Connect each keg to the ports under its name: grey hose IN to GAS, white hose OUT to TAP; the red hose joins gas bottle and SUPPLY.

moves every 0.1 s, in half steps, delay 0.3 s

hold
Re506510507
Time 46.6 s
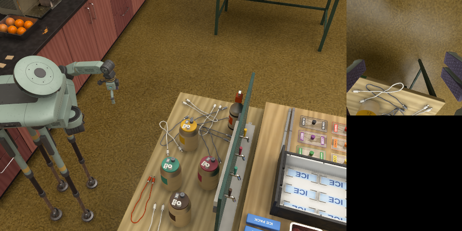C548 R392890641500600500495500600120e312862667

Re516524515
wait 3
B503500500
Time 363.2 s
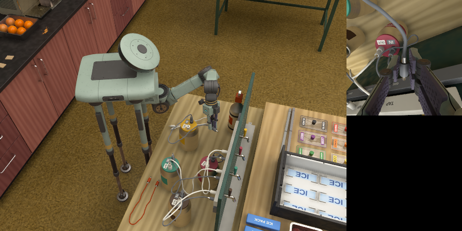C548 R545860547505596473564518575016e542850639

R513564482521476502500
R509556488515486499500
R507540492509494499500
R503518497
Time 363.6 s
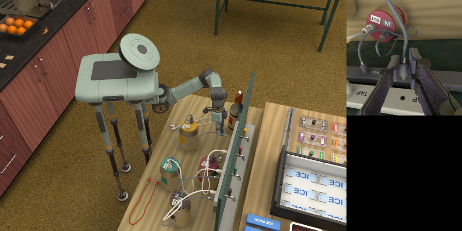C548 R553869541508598482536514592016e543851631

hold
R500500500
hold
hold
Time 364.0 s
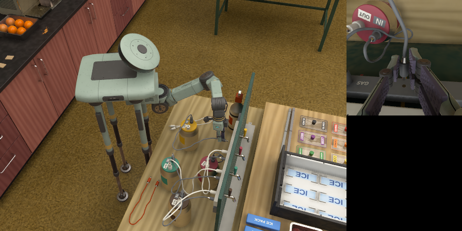C548 R554876539509599488531508595016e543852629

hold
R504500500
R510500497
R515502495
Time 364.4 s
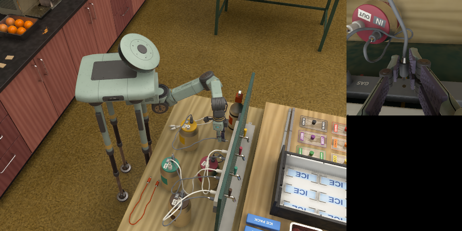C548 R554876539509599488531508595016e544852629

R519502494
R519500494
R517500494
R512500496
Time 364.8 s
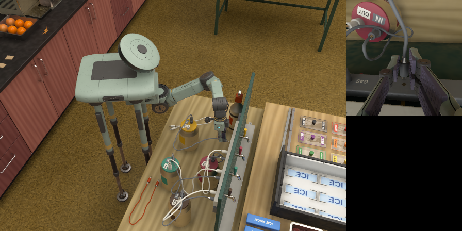C548 R557877539509599488532508595016e544853628

R512500496499498497500
hold
hold
hold
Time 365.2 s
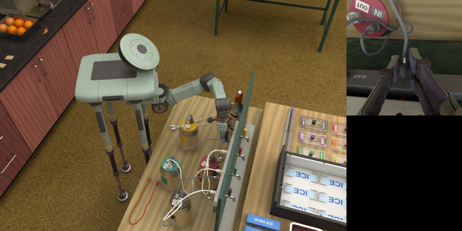C548 R559876538509599488532508595016e544853627

R510502497
R512502496499500497500
R515502495
R517502494498500495500
R519502494
